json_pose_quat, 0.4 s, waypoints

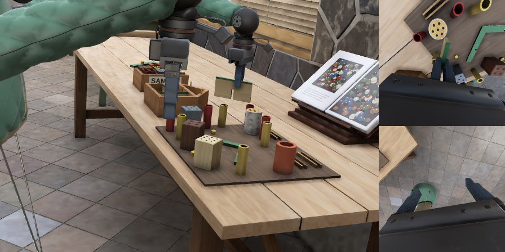R 638 -540 1077, 0 0 -100, 0 -100 0, 110. L 840 233 958, 1 0 -100, -45 -89 -1, 7. Camera 662 -1408 1310, 1 95 -30, 100 1 9
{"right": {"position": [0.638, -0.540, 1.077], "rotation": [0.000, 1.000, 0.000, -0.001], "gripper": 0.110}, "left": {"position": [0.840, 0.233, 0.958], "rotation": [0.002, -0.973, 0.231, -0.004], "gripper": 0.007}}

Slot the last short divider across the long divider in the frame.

{"right": {"position": [0.639, -0.540, 1.076]}, "left": {"position": [0.740, 0.353, 0.958], "rotation": [-0.001, -0.998, 0.060, 0.000], "gripper": 0.000}}
